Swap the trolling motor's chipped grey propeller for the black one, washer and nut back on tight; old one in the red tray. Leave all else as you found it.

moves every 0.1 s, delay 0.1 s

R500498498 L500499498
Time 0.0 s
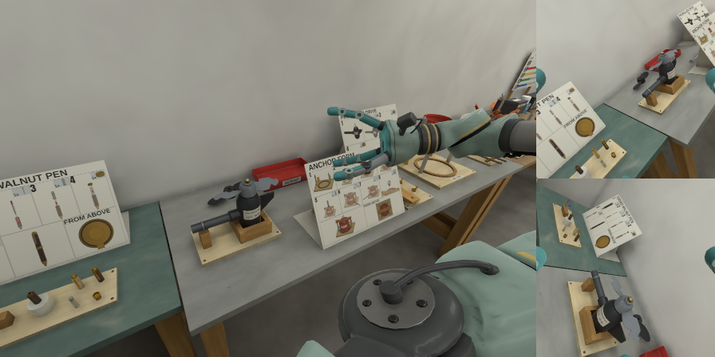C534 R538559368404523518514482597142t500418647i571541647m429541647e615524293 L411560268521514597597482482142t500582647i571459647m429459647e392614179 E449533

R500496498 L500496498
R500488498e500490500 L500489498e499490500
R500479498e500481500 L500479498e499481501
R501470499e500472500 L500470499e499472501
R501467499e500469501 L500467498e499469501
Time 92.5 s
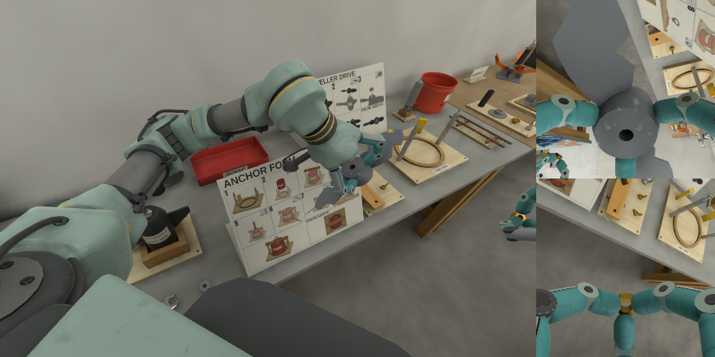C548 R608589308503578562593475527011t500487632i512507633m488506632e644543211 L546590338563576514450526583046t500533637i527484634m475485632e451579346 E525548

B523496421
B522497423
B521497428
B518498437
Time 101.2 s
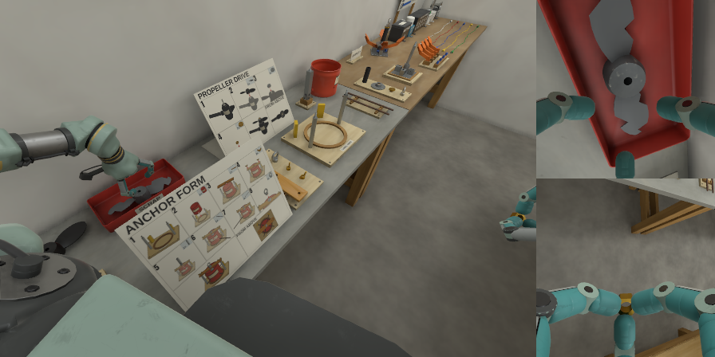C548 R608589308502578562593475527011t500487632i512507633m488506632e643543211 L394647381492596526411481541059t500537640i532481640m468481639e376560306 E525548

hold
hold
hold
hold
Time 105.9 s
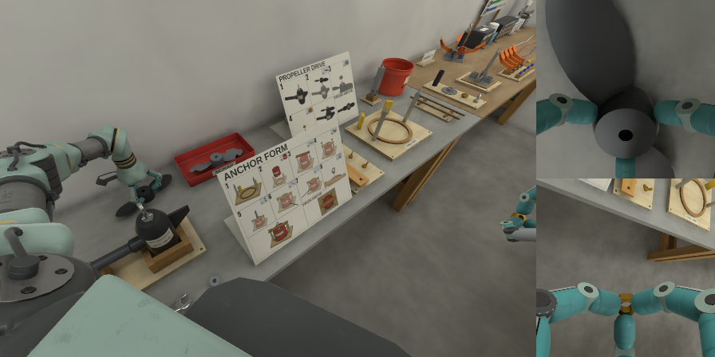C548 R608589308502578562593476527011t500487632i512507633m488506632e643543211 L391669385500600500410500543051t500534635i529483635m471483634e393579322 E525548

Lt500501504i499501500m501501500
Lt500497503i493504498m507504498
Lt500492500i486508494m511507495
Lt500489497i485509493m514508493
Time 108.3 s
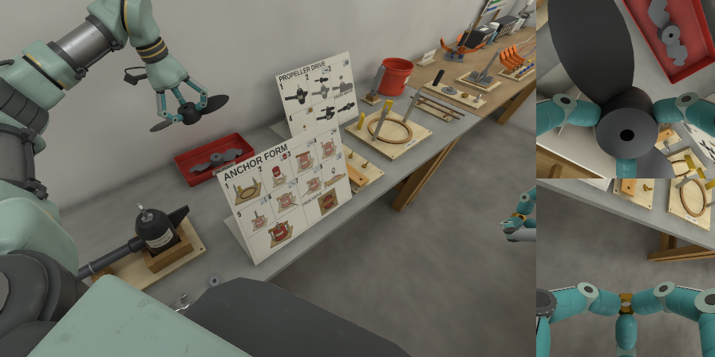C548 R608589308502578562593476527011t500487632i512507633m488507632e643543210 L451589391523597509453503588046t500533638i527485634m474486633e397553330 E525548

L575480471511526493500
L575487468511525493500
L575493465511524493500
L574497462512523494500
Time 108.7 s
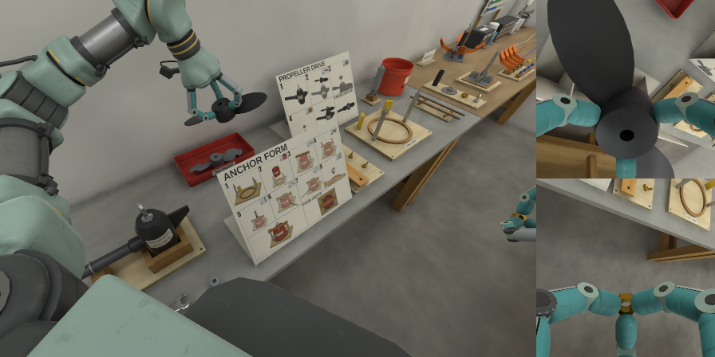C548 R608589308502578562593476527011t500487632i512507633m488507632e643543210 L476583382533594513480493598046t500533637i527485634m474485633e403553335 E525548

L573500461512521495500
L573501460511519495500
L573502460510517496500
L573503460509515496500
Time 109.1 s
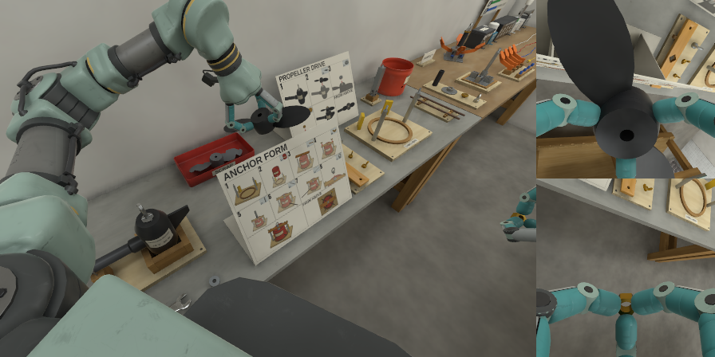C548 R608589308502578562593476527011t500487632i512507633m488507632e643543210 L501583370541590517503480598046t500533637i527485634m474485633e412556340 E525548

L572503460508512497500
Ri494498496m505495496 L570503461506509497500
L560501466
L547500473502503499500
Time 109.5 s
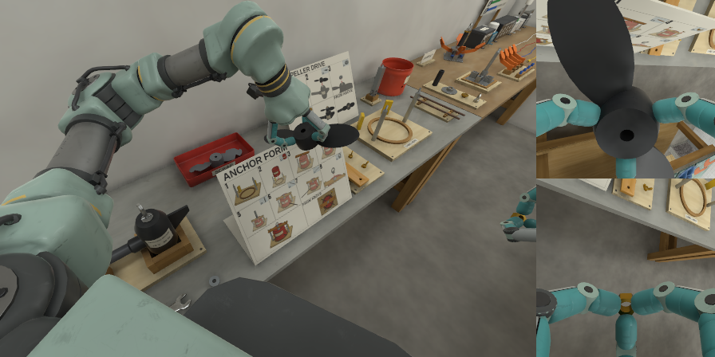C548 R608589308502578562593476527011t500487632i512507633m488507632e642543210 L524584358546587518516472595046t500533637i527485634m474485633e429559346 E525548

L529499483t500488495i487507495
L514499491
hold
hold
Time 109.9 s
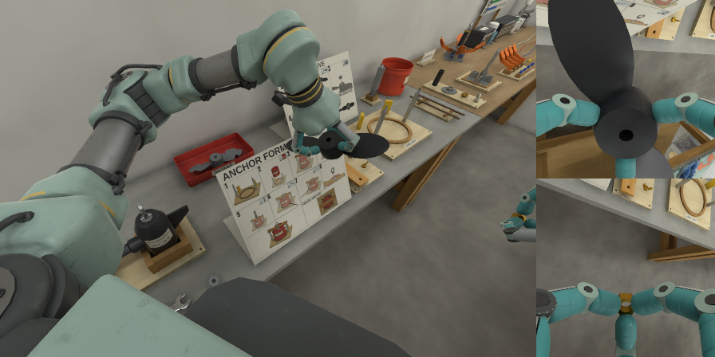C548 R608589308502578562593476527011t500487632i512507632m488507632e642543210 L534585352547587519517471594046t500532637i527484634m474485633e441559349 E525548

hold
hold
hold
hold
L498499500
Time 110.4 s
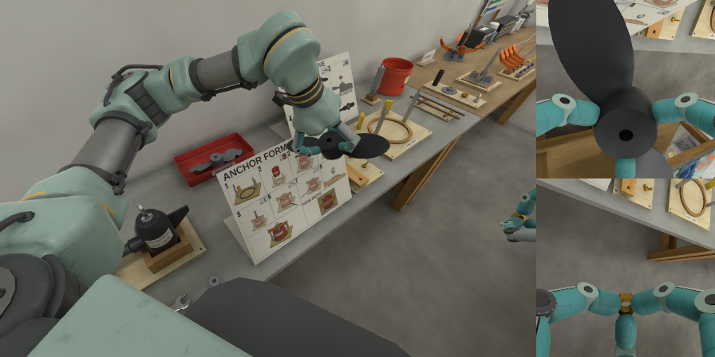C548 R608589308502578562593476527011t500487632i512507632m488507632e642543210 L535585352547586518517471594046t500532637i527484634m474485633e442559349 E525548

hold
hold
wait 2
Ri495499497m505494496 B500500501
B500500506
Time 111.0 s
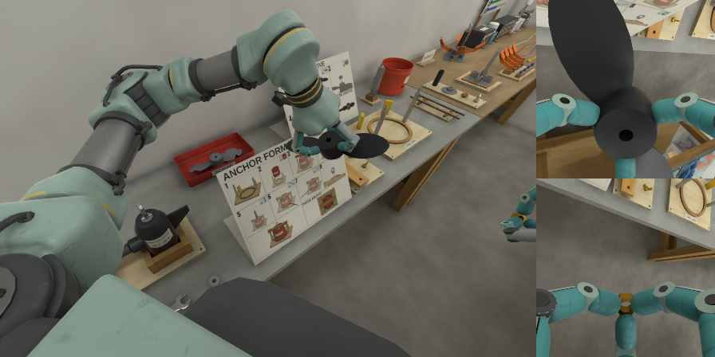C548 R608589308502578562593476527011t500487632i512507632m488507632e642543210 L535585353547586518517471594046t500532637i527484634m474485633e442559349 E525548

B499501515
Lt500488494m511507496 B499501526
B498502536
B498502545
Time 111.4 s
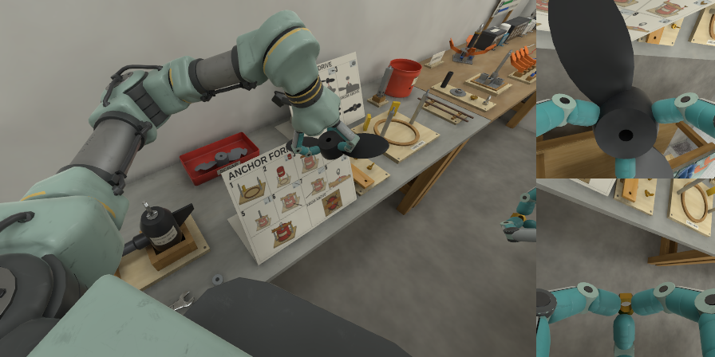C548 R608589308502578562593476527011t500486632i512507633m488506632e642543212 L534585353547586518517471594046t500532637i527484634m474485633e440559348 E525548

B497502554
B497502562
B497503569
Li487508494m512508494 B497503575
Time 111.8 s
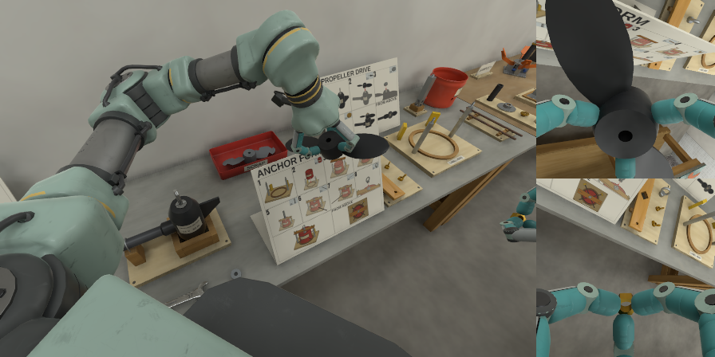C548 R608589308502578562593476527011t500487632i512507633m487505632e642543210 L534585353547586518517471594047t500532637i527484634m473484634e441559349 E525548

B496503580
B496503585
B496504588
Ri496497497m506497496 B496504589
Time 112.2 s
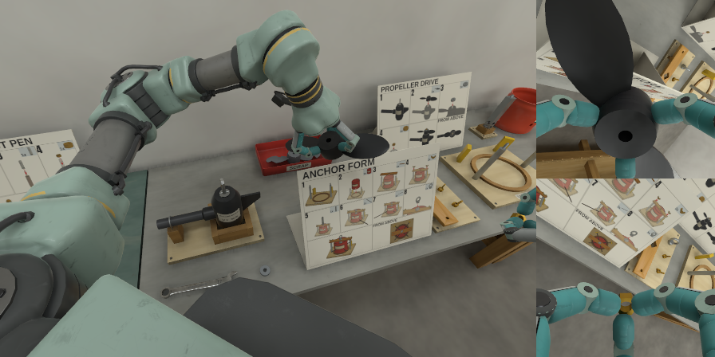C548 R608589308502578562593476527011t500486632i512508633m488505632e642543210 L534585352547586518517471594046t500532637i527483634m473484634e441559349 E525548

B495504589
B496503588
B496503586
B496503583
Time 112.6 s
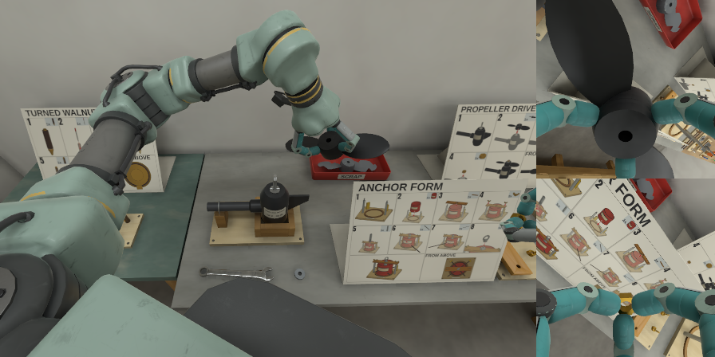C548 R608589308502578562593476527011t500486632i512508633m488505632e643543214 L534585352547586518517471594046t500532637i527483634m473484634e438559347 E525548

B496503578
B497503573
B497503566
B497503559
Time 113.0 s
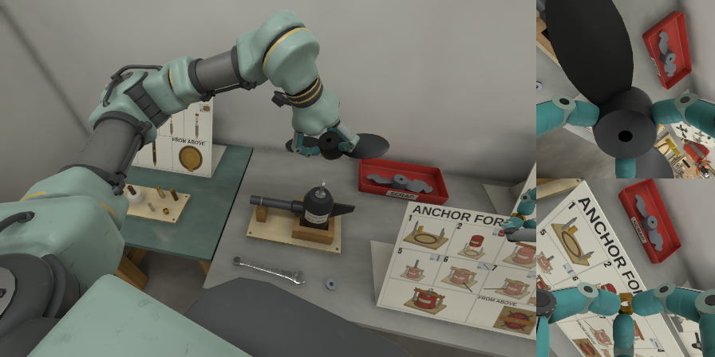C548 R608589308502578562593476527011t500486632i512508633m488505632e643543214 L535585352547586518517471594046t500532637i527483634m473484634e438559347 E525548

B498502550
Ri496496497m506498496 B498501541
B499501531
B499501521
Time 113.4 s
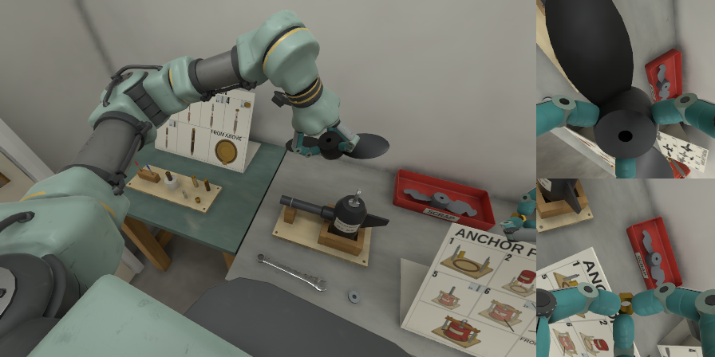C548 R608589308502578562593476527011t500486632i512508633m488505632e643543210 L535585352547586518517471594046t500532637i527483634m473484634e442559349 E525548

B500501511
hold
hold
hold
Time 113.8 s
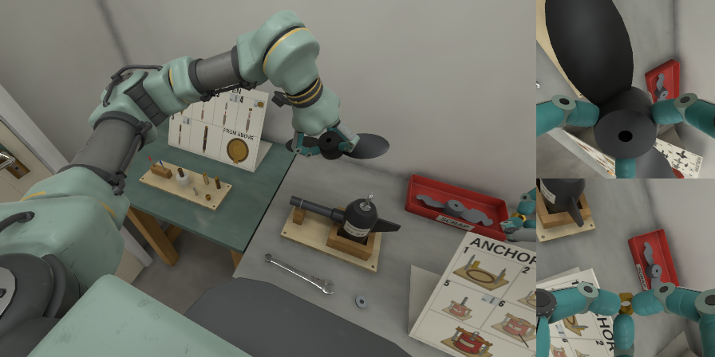C548 R608589308502578562593476527011t500486632i512508633m488505632e643543210 L535585353547586518517471594046t500532637i527483634m473484634e442559349 E525548

Ri496495496 L508503496
L519510492499500500500
L535520487496501500500
L546526484494501501500
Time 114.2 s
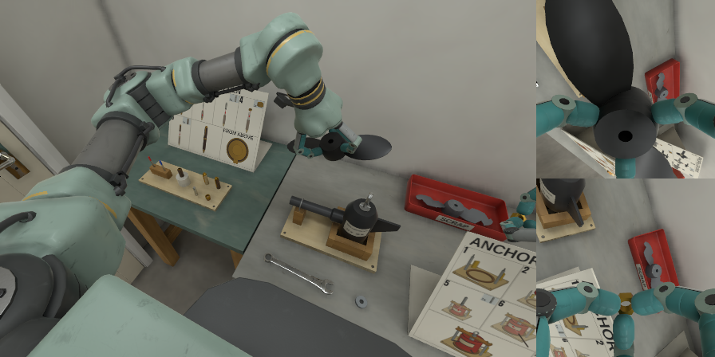C548 R608589308502578562593476527011t500486632i512507633m488505632e643543210 L537586352547586518517471594046t500532637i527483634m473484634e444560349 E525548

L551530483492501507500
L549530484491501515500
L541525487491501523500
L533521489492501528500
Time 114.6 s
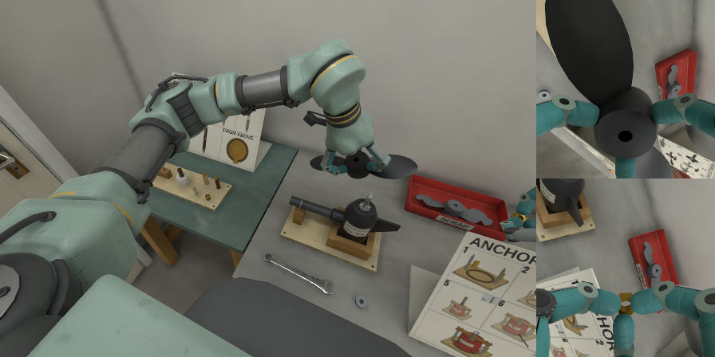C548 R608589308502578562593476527011t500486632i513506632m488505632e642543210 L552596347541591510520480596046t500532637i527483634m473484634e461563349 E525548

L527519491493500530500
L522520492495500528500
L515520494497499520500i488508495m513507494
L508518496499500511500
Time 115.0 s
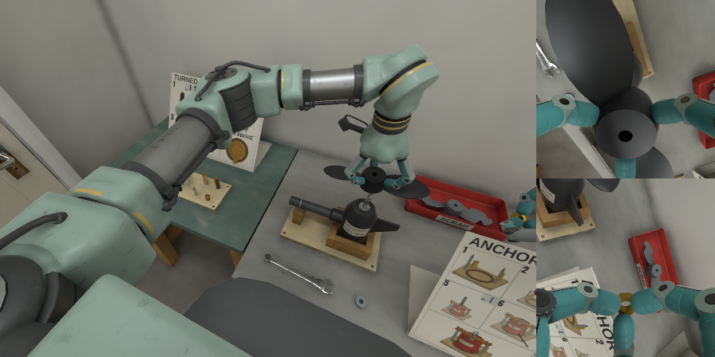C548 R608589308502578562593476527011t500486632i513506632m488505632e642543210 L561603344514599502524495597046t500532637i527483634m473485634e486554344 E525548

L502512498
L498506499500500501500
hold
L498499499
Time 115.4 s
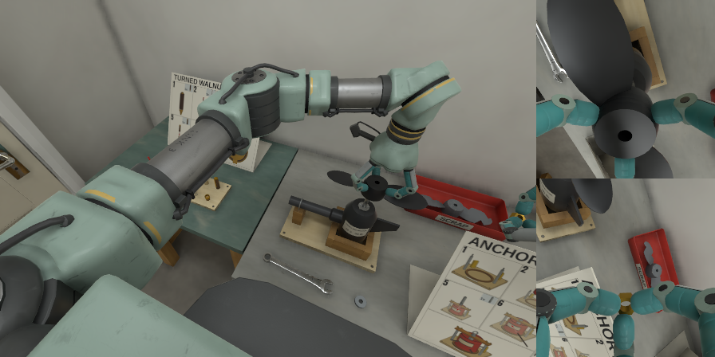C548 R607589308502578562593476527011t500486632i513506632m488505632e642543211 L564610343500600500525500597047t500531637i527484635m474484634e493554341 E525548

hold
hold
hold
L498498500500498500500
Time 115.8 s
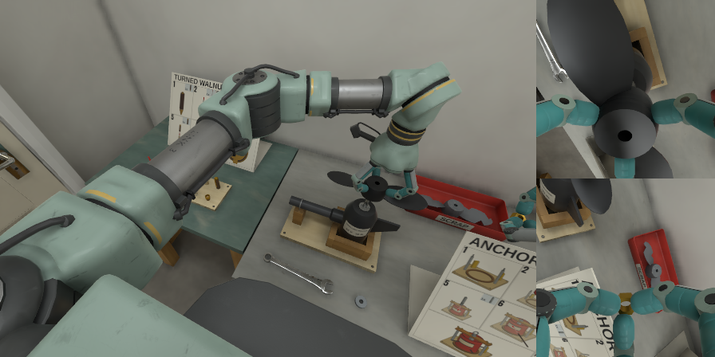C548 R608589308502578562593476527011t500486632i513506632m488505632e642543211 L564610343500600500524500597047t500531637i528484635m474484634e493554340 E525548

L497499501
Rm507499496 L497501501
L498503500
L499504499
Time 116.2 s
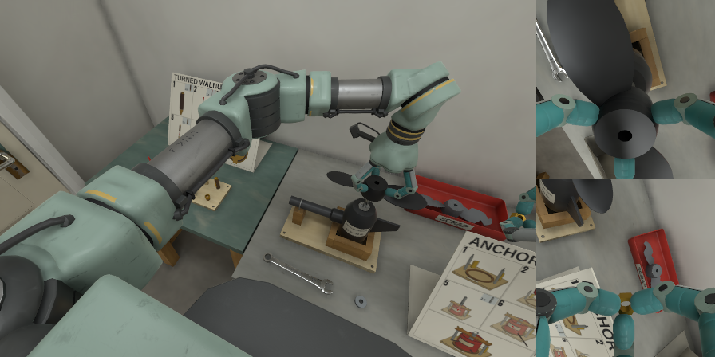C548 R608589308502578562593476527011t500486632i513506633m488505632e642543211 L564610343500600500523500597047t500531637i528484635m474484634e493554340 E525548

L499504499
L499504499
L498504499
L498504499
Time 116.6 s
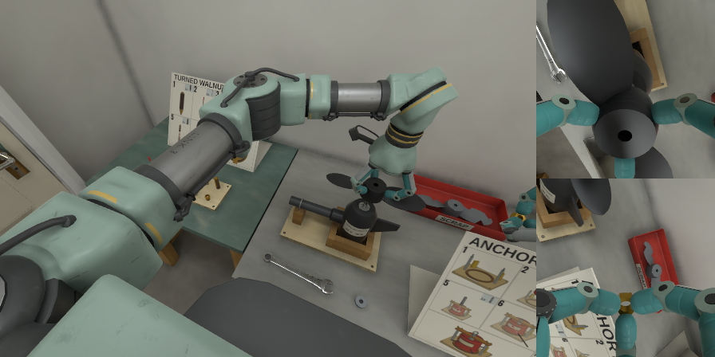C548 R608589308502578562593476527011t500486632i513506632m489507632e642543211 L564612343499600500523500597047t500531637i528484635m474484634e493556340 E525548

L498503499
hold
Li486508494m512508494
Rt500504497i495498497m505496496
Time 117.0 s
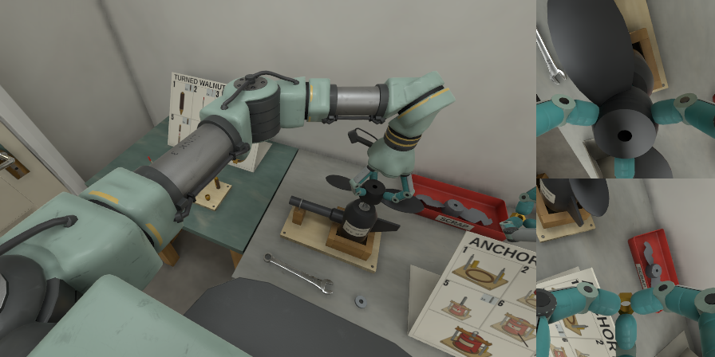C548 R608589308502578562593476527011t500486632i513506632m489507632e642543211 L564613343499600500523500597047t500531637i528484635m474484634e493557340 E525548

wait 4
L498498500
hold
hold
L498502499t500492496i489506495m509506495
L498506499t500494497i491505496m508505496
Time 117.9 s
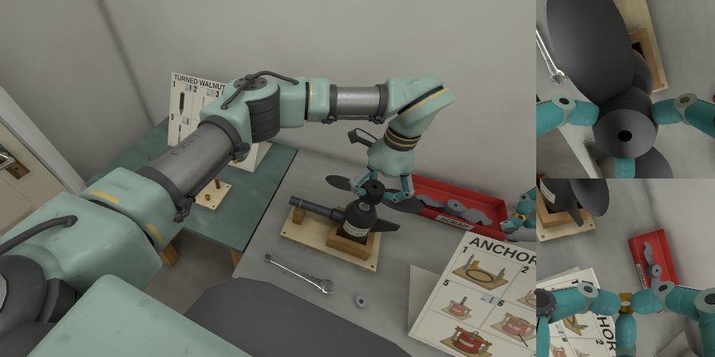C548 R608589308502578562593476527011t500486632i513506632m489507632e642543211 L564614343499600500523500597046t500531637i527483635m474484634e493557340 E525548

L498510499t500495498i493504497m506505497
L498512499t500496499m506504498
L498514499t500496499i494503498m505503498
L498516499t500497499i495503498
